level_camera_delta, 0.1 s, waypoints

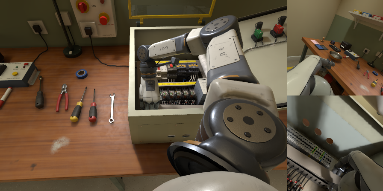R 40 546 369, 2 100 0, 6 0 -100, 19, tips 15 30 123, 19 64 124, 4 64 124, -12 64 121, -27 64 110. L -400 435 -163, 27 42 87, 92 14 -36, 96, tips 15 12 123, 21 -106 124, 4 -106 125, -13 -107 122, -28 -104 102. Camera 1370, 0 79 62, 100 0 0

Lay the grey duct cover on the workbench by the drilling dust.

R500500499500500499485t506543476i501477491m501488495r501493498l500500500 L500500501
